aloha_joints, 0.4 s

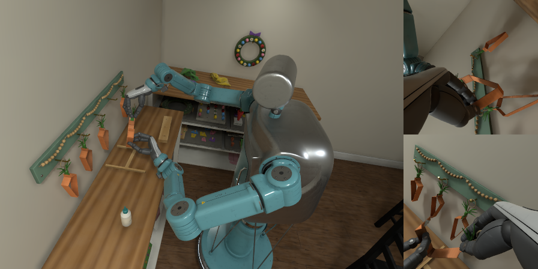R joints 81 29 -44 90 58 -77 36, 640 -106 259, 6 33 -94, 96 25 14, 0, tips 16 39 124, 22 52 125, 4 56 125. L joints 76 19 -101 92 -63 -62 53, 627 -19 180, 99 10 12, -3 89 -45, 0, tips 16 -42 122, 21 -51 124, 4 -53 124. Torso joints 232. Base. Camera 361 673 825, -3 -79 -62, -99 -8 14
[1.322, 0.338, -1.764, 1.599, -1.097, -1.080, 0.928, 0.00, 0.016, -0.042, 0.122, 0.021, -0.051, 0.124, 0.004, -0.053, 0.124, 1.416, 0.499, -0.770, 1.572, 1.013, -1.343, 0.627, 0.00, 0.016, 0.039, 0.124, 0.022, 0.052, 0.125, 0.004, 0.056, 0.125, 0.232, 0.000, 0.000, 0.000]

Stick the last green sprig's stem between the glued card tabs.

[1.380, 0.299, -1.768, 1.473, -0.985, -1.010, 0.808, 0.00, 0.026, -0.073, 0.104, 0.019, -0.029, 0.111, 0.005, -0.045, 0.119, 1.564, 0.274, -0.944, 1.423, 0.799, -1.373, 0.615, 0.00, 0.015, 0.048, 0.121, 0.020, 0.049, 0.124, 0.004, 0.051, 0.123, 0.232, 0.000, 0.000, 0.000]
